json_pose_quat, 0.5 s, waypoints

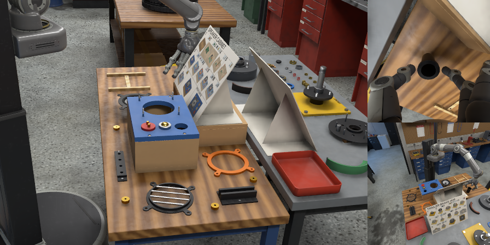R 775 -58 895, -3 0 -100, -99 -13 3, 65, tips 0 -45 176, 30 125 157, 0 43 178, -30 125 156. Base. Camera -520 -1633 1694, 56 68 -47, 79 -61 5
{"arm": {"position": [0.775, -0.058, 0.895], "rotation": [0.010, 0.751, -0.660, -0.009], "gripper": 0.065, "thumb": [0.000, -0.045, 0.176], "index": [0.030, 0.125, 0.157], "middle": [0.000, 0.043, 0.178], "ring": [-0.030, 0.125, 0.156]}, "base": [0.000, 0.000, 0.000]}

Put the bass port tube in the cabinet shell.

{"arm": {"gripper": 0.038, "thumb": [0.000, -0.037, 0.176], "middle": [0.000, 0.034, 0.178]}}
